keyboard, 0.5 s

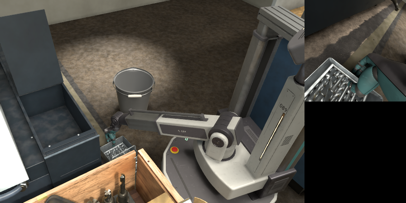R -179 1408 1158, 18 90 -39, -62 41 67, 26, tips 15 27 122, 21 68 123, 4 68 123, -12 69 120, -28 71 108. Camera 1455, 4 66 75, 100 -6 0

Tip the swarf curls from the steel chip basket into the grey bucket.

> a1 f24 w1 x13 thumb 0 5 0 index 0 -9 -1 middle 0 -8 1 ring 0 -9 0 little 0 -9 0
